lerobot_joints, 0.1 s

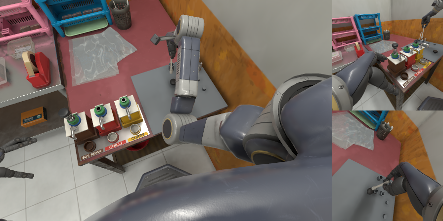R joints -26 37 46 90 -16 -80 -18, 577 -241 231, 0 0 -100, 100 -10 0, 0, tips 15 36 124, 16 54 125, 6 45 63, -10 42 57, -22 41 52. L joints 97 23 -45 80 79 -102 -50, 349 374 192, 4 -61 -79, -92 28 -26, 96, tips 15 12 123, 21 -106 124, 4 -106 125, -13 -107 122, -28 -104 102. Torso joints 699. Base. Head -22 64. Camera 91 -22 764, 40 -16 -90, -37 -93 0
{"right_j1.pos": -26.2, "right_j2.pos": 36.9, "right_j3.pos": 45.6, "right_j4.pos": 90.1, "right_j5.pos": -15.8, "right_j6.pos": -79.8, "right_j7.pos": -18.4, "right_grip.pos": 0, "right_thumb_x.pos": 15.4, "right_thumb_y.pos": 36.0, "right_thumb_z.pos": 123.9, "right_index_x.pos": 16.5, "right_index_y.pos": 53.9, "right_index_z.pos": 125.2, "right_middle_x.pos": 6.4, "right_middle_y.pos": 44.7, "right_middle_z.pos": 63.2, "right_ring_x.pos": -10.2, "right_ring_y.pos": 42.3, "right_ring_z.pos": 56.5, "right_little_x.pos": -21.6, "right_little_y.pos": 41.0, "right_little_z.pos": 51.5, "left_j1.pos": 96.6, "left_j2.pos": 23.3, "left_j3.pos": -45.1, "left_j4.pos": 80.3, "left_j5.pos": 78.9, "left_j6.pos": -102.3, "left_j7.pos": -49.8, "left_grip.pos": 100, "left_thumb_x.pos": 15.1, "left_thumb_y.pos": 12.0, "left_thumb_z.pos": 123.1, "left_index_x.pos": 21.1, "left_index_y.pos": -105.7, "left_index_z.pos": 124.2, "left_middle_x.pos": 4.0, "left_middle_y.pos": -106.2, "left_middle_z.pos": 125.3, "left_ring_x.pos": -12.5, "left_ring_y.pos": -106.9, "left_ring_z.pos": 121.5, "left_little_x.pos": -28.1, "left_little_y.pos": -104.4, "left_little_z.pos": 102.2, "t1.pos": 698.8, "forward.pos": 0.0, "left.pos": 0.0, "turn_left.pos": 0.0, "pan.pos": -21.6, "tilt.pos": 64.1}

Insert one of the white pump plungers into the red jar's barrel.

{"right_j1.pos": -32.7, "right_j2.pos": 36.3, "right_j3.pos": 44.3, "right_j4.pos": 93.8, "right_j5.pos": -17.6, "right_j6.pos": -83.2, "right_j7.pos": -15.0, "right_grip.pos": 0, "right_thumb_x.pos": 17.0, "right_thumb_y.pos": 46.3, "right_thumb_z.pos": 120.4, "right_index_x.pos": 18.5, "right_index_y.pos": 43.3, "right_index_z.pos": 121.2, "right_middle_x.pos": 6.4, "right_middle_y.pos": 45.5, "right_middle_z.pos": 62.4, "right_ring_x.pos": -10.4, "right_ring_y.pos": 42.3, "right_ring_z.pos": 56.5, "right_little_x.pos": -21.4, "right_little_y.pos": 41.8, "right_little_z.pos": 50.7, "left_j1.pos": 96.6, "left_j2.pos": 23.3, "left_j3.pos": -45.1, "left_j4.pos": 80.4, "left_j5.pos": 78.9, "left_j6.pos": -102.3, "left_j7.pos": -49.7, "left_grip.pos": 100, "left_thumb_x.pos": 15.1, "left_thumb_y.pos": 12.0, "left_thumb_z.pos": 123.1, "left_index_x.pos": 21.1, "left_index_y.pos": -105.7, "left_index_z.pos": 124.2, "left_middle_x.pos": 4.0, "left_middle_y.pos": -106.2, "left_middle_z.pos": 125.3, "left_ring_x.pos": -12.5, "left_ring_y.pos": -106.9, "left_ring_z.pos": 121.5, "left_little_x.pos": -28.1, "left_little_y.pos": -104.4, "left_little_z.pos": 102.2, "t1.pos": 698.1, "forward.pos": 0.0, "left.pos": 0.0, "turn_left.pos": 0.0, "pan.pos": -21.6, "tilt.pos": 64.1}
